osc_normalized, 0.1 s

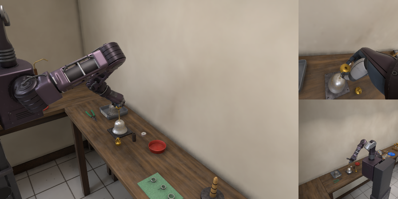R 495 -70 173, 26 24 -94, 68 -74 0, 16, tips 12 19 105, 13 58 105, 5 38 54, -8 36 48, -18 35 44. Base. Camera -146 -967 768, 62 64 -46, 72 -69 1

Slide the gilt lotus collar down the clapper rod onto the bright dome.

[-0.001, -0.001, -0.013, 0.000, 0.000, 0.000, 0.98, 0.000, 0.000, 0.000, 0.000, 0.000, 0.000, 0.000, 0.000, 0.000, 0.000, 0.000, 0.000, 0.000, 0.000, 0.000, 0.000, 0.000, 0.000]
